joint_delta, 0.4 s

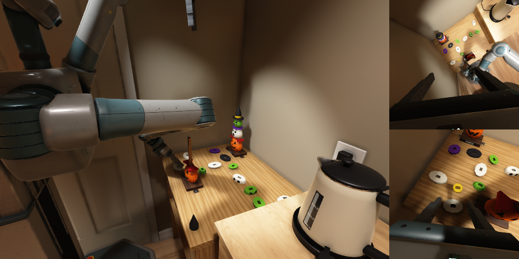R joints 83 -9 -119 111 -138 85 124, 478 149 48, 55 9 -83, 17 -99 0, 83. L joints 152 -16 147 48 33 109 140, 612 181 713, 6 -3 -100, -48 -88 0, 128. Torso joints 713. Base. Camera 253 -659 577, 36 85 -38, 92 -40 -3

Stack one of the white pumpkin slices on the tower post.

R473501481480472487502500 B500500500
